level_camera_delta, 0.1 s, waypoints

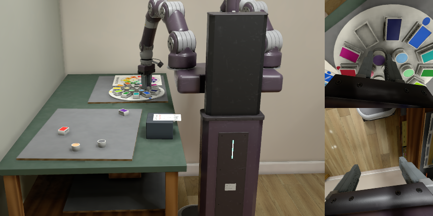R 295 560 2069, 0 100 0, -100 0 -4, 94. L -88 586 2112, 0 100 1, -61 0 -79, 30. Base. Camera 637, 0 32 95, 100 0 0

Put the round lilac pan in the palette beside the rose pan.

R500500500500500500500 L499505500499500501495 B500501500
